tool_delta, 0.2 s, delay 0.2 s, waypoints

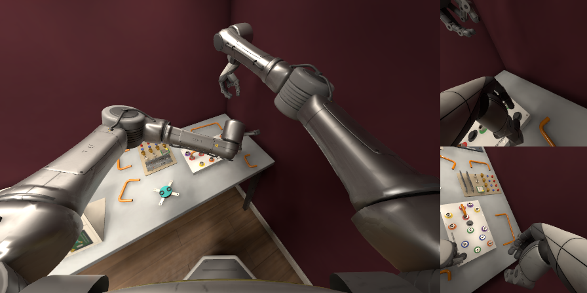R 65 355 673, 41 90 -11, -78 41 48, 29, tips 15 28 134, 26 73 135, 7 74 135, -11 44 71. L 95 543 517, 23 97 6, 15 2 -99, 12, tips 16 -31 122, 18 -71 123, 7 -47 80, -11 -44 71. Base. Camera 1457, 0 74 68, 100 0 0

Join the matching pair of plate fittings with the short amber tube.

R500501500500500500499t500500500m500500500r500500500 L536534520500489491501t500500500i500500500m500500500r500500500 B500500500
